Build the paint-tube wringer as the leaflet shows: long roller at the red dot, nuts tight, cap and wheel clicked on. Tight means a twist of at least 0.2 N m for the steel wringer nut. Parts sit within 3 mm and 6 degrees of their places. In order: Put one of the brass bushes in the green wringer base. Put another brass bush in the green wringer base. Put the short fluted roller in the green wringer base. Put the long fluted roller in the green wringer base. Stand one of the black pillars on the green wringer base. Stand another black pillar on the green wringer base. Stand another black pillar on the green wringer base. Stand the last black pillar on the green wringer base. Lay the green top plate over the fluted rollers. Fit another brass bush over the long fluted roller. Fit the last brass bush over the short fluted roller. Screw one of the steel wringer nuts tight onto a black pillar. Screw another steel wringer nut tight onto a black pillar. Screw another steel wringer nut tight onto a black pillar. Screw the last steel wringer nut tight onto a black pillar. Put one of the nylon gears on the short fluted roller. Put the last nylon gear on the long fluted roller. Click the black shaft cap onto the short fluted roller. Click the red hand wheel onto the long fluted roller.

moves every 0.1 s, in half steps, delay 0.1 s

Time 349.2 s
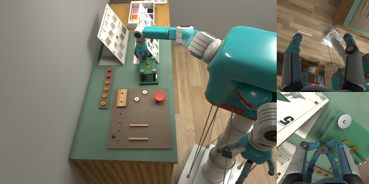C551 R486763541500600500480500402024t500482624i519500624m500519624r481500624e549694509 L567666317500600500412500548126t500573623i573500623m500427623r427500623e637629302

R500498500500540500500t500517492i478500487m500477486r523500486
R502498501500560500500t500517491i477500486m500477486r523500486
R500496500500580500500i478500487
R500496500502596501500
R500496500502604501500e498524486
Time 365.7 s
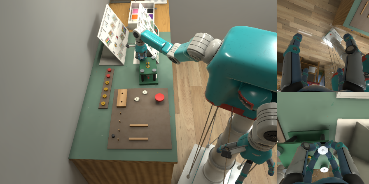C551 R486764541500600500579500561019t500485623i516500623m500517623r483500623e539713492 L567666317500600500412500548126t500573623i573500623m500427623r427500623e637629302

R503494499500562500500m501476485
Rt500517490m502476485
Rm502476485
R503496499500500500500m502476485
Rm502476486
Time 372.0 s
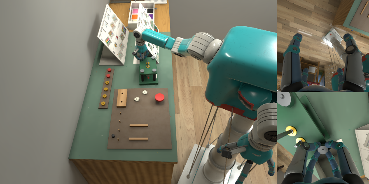C551 R486764541500600500483500599020t500484623i516500622m500517623r483500623e545708498 L567666317500600500412500548126t500573623i573500623m500427623r427500623e637629302

R502496501502606501500
R502496501502606501500
R502496501502604501500
R502496501500606500500
R502494501500598500500
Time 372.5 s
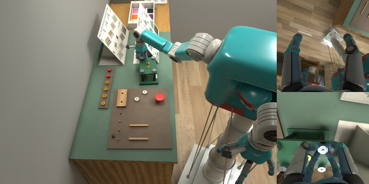C551 R486764541500600500573500569020t500484623i516500622m500517623r483500623e540713493 L567666317500600500412500548126t500573623i573500623m500427623r427500623e637629302

R502496501500562500500
R502496501502524501500
hold
hold
Rt500512494i483500491m500482491r518500491
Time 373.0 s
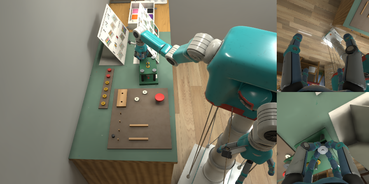C551 R486764541500600500596500527020t500484623i516500622m500517623r483500623e537715490 L567666317500600500412500548126t500573623i573500623m500427623r427500623e637629302

R502494501500496500500t500504498i494500497m500493497r506500497
R502494501500494500500t500499500i501500500m500501500r499500500
R502496501500490500500t500498500i502500500m500502500r498500500
R500496500500476500500t500497500i503500500m500503500r497500500
R500498500500456500500t500497500i504500500m500504500r497500500
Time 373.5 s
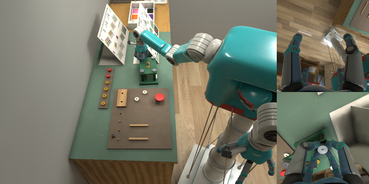C551 R486764541500600500594500534025t500481623i518500623m500519623r480500623e537715490 L567666317500600500412500548126t500573623i573500623m500427623r427500623e637629302

R500498500498430499500t500495500i505500500m500505500r495500500
R501498498498408499500
R500498500498398499500i503500500
R502500501500396500500r499500500
R500498500500396500500
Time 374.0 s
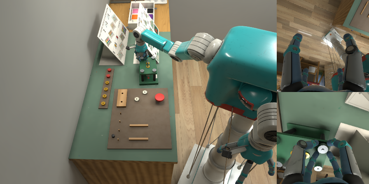C551 R486763541500600500546500589035t500476623i524500623m500524623r476500623e541712495 L567666317500600500412500548126t500573623i573500623m500427623r427500623e637629302

R500498500498396499500
R500498500498398499500
R502498501498398499500
R502498501498396499500
R500498500500396500500
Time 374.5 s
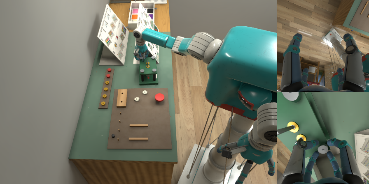C551 R487764541500600500462500593035t500476623i524500623m500525623r475500623e546707500 L567666317500600500412500548126t500573623i573500623m500427623r427500623e637629302

R500498500500396500500
R502498501498396499500e506484511
R502498501499396497500
R500498500500394500500
R500496500498396499500
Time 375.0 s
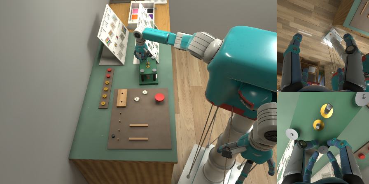C551 R487764541500600500401500513035t500476623i524500623m500525623r475500623e548702504 L567666317500600500412500548126t500573623i573500623m500427623r427500623e637629302

R500496500498396499500
R501498503498396499500
R502500501500396500500
R502498501500396500500
R500496500498394499500
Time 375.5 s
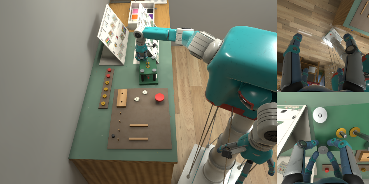C551 R487763541500600500426500433035t500476623i524500623m500525623r475500623e549696508 L567666317500600500412500548126t500573623i573500623m500427623r427500623e637629302

R499496502499396497500
R500498500501402498500e499490506
R500498500500440500500
hold
R500498500500496500500
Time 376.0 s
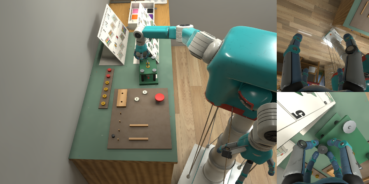C551 R486763541500600500502500400035t500476623i524500623m500525623r475500623e549692510 L567666317500600500412500548126t500573623i573500623m500427623r427500623e637629302

hold
hold
Rt500505500i496500500m500495500r505500500
R502498501500502500500m500494500
Rt500505500i496500500r506500500
R500498500500502500500t500505500i495500500m500494500r506500500
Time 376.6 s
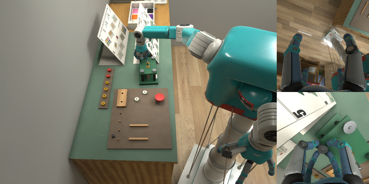C551 R486763541500600500502500400029t500479623i522500623m500522624r478500623e549692510 L567666317500600500412500548126t500573623i573500623m500427623r427500623e637629302

R500498500500504500500t500505500i495500500m500494500r506500500
R500498500500508500500t500502499i495500500m500494499r501500499
R502498501500514500500t500500499i495500500m500499499
R502500501500524500500t500506497i495500497m500492496r509500496
R500498500499540502500t500514494i485500492m500482491r520500491
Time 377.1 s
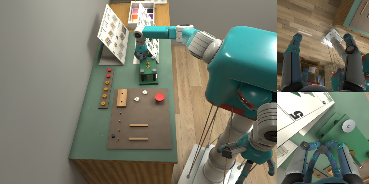C551 R487763541500600500496500400023t500482624i517500624m500518624r480500624e549693509 L567666317500600500412500548126t500573623i573500623m500427623r427500623e637629302

R500498500499560502500t500517492i481500488m500476487r525500487
R500498500502584501500i481500489
R500498500502602501500r523500488
R500498500500610500500
R499496502500612500500
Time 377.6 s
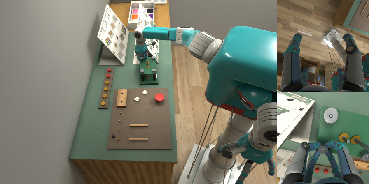C551 R486763541500600500446500416019t500484623i516500622m500517623r483500623e549695508 L567666317500600500412500548126t500573623i573500623m500427623r427500623e637629302

R501496503502612501500e496524485
R501498503502612501500
R501498503502612501500t500517491i479500487m500475485r525500485
R501496503502612501500t500519489i476500485m500472483r527500483
R501496503501612503500t500521488i474500483m500470480r530500481
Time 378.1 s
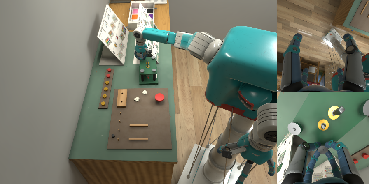C551 R486764541500600500401500513019t500484623i516500622m500517623r483500623e548701504 L567666317500600500412500548126t500573623i573500623m500427623r427500623e637629302

R501496503501614503500
R501496503502612501500r529500481
R501496503502612501500
R502496501502614501500
R502496501502614501500
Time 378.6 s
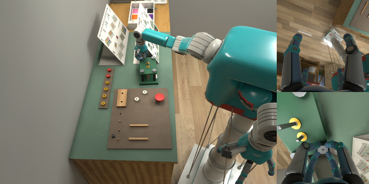C551 R486764541500600500460500592019t500484623i516500622m500516623r483500623e546707500 L567666317500600500412500548126t500573623i573500623m500427623r427500623e637629302

R502496501500614500500
R502496501501608503500
R502496501502570501500
R502496501500530500500
hold
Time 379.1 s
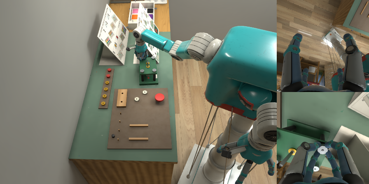C551 R486764541500600500546500589020t500485623i515500622m500518624r482500624e542711495 L567666317500600500412500548126t500573623i573500623m500427623r427500623e637629302

hold
R504496500500532500500
R504496500500558500500
R503496499502544501500
R502498501
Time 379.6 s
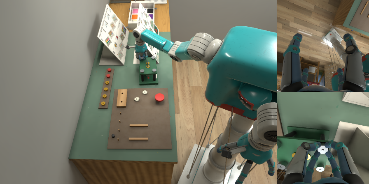C551 R486764541500600500566500575019t500484623i516500622m500517623r483500623e541712494 L567666317500600500412500548126t500573623i573500623m500427623r427500623e637629302

R502498501500504500500
hold
Rt500515491i479500488m499476486r523500487
Rt500505498i492500497m500491497r508500497
Rt500499500i501500500m500501500r499500500
Rt500498500i502500500m500502500r498500500
Rt500497499i503500499m500503499r497500499
Rt500497499i503500499m500504499r496500499
Rt500494500i507500500m500506500r494500500
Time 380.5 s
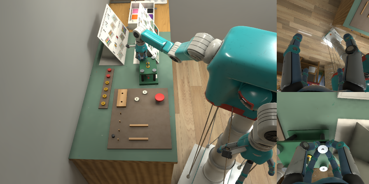C551 R487764541500600500571500570024t500481623i519500623m500519624r481500624e541712494 L567666317500600500412500548126t500573623i573500623m500427623r427500623e637629302

Rt500495500i505500501m500505500r495500500
Rt500497500
hold
hold
hold
R500484500t500497500i503500500m500503500r497500500
